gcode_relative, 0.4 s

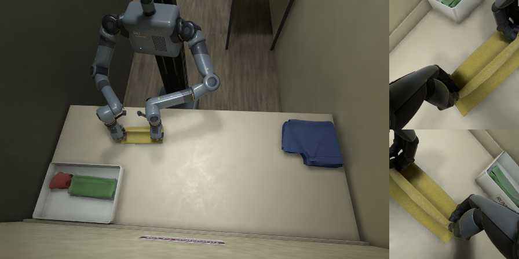R 585 -124 49, -40 -11 -91, 87 27 -42, 0, tips 18 41 122, 24 57 124, 6 57 124, -13 52 121. L 551 84 47, -42 -2 -91, -91 -4 42, 0, tips 17 -44 121, 25 -60 124, 6 -58 124, -13 -53 121. Base. Camera 964 430 1196, -37 -10 -92, -18 98 -4

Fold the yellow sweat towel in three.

T1 G91 G1 X6.1 Y1.1 Z-0.3
T2 G91 G1 X12.2 Y1.7 Z-0.1
